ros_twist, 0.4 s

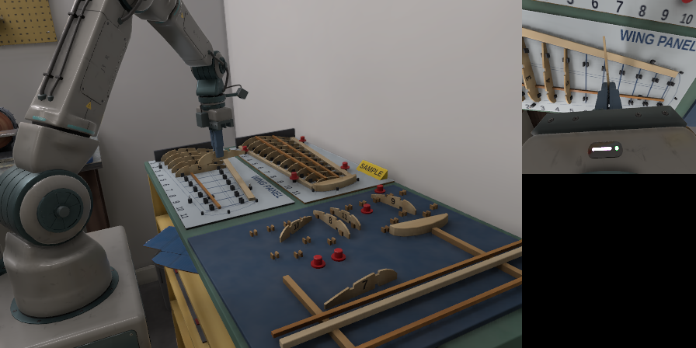R 440 343 88, 1 0 -100, 22 -98 0, 2. Base. Camera 161 -662 387, 34 88 -34, 92 -39 -7

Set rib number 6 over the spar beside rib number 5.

twist: {linear: {x: -0.087, y: 0.122, z: -0.080}, angular: {x: 0.01, y: 0.00, z: -0.46}}
gripper: {position: 0.000}
cmd_vel: {linear: {x: 0.000, y: 0.000}, angular: {z: 0.000}}
